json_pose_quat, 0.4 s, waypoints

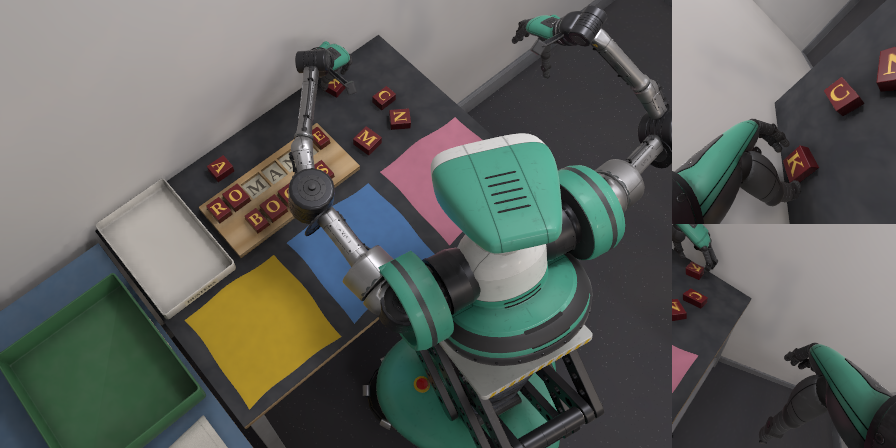R 495 -348 179, 0 0 -100, 100 0 0, 96, tips 15 -12 123, 21 106 124, 4 106 125, -13 107 122, -28 104 102. L 760 41 49, 21 10 -97, -43 90 0, 52, tips 15 -13 124, 24 -81 125, 6 -81 125, -10 -40 67, -21 -39 59. Base. Camera -265 517 1520, 40 -18 -90, -47 -88 -4
{"right": {"position": [0.495, -0.348, 0.179], "rotation": [0.000, -0.707, -0.707, 0.000], "gripper": 0.096, "thumb": [0.015, -0.012, 0.123], "index": [0.021, 0.106, 0.124], "middle": [0.004, 0.106, 0.125], "ring": [-0.013, 0.107, 0.122], "little": [-0.028, 0.104, 0.102]}, "left": {"position": [0.760, 0.041, 0.049], "rotation": [0.115, -0.218, 0.969, 0.026], "gripper": 0.052, "thumb": [0.015, -0.013, 0.124], "index": [0.024, -0.081, 0.125], "middle": [0.006, -0.081, 0.125], "ring": [-0.010, -0.040, 0.067], "little": [-0.021, -0.039, 0.059]}, "base": [0.000, 0.000, 0.000]}

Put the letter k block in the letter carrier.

{"right": {"position": [0.495, -0.348, 0.180]}, "left": {"position": [0.760, 0.041, 0.027], "gripper": 0.053, "little": [-0.022, -0.039, 0.059]}}
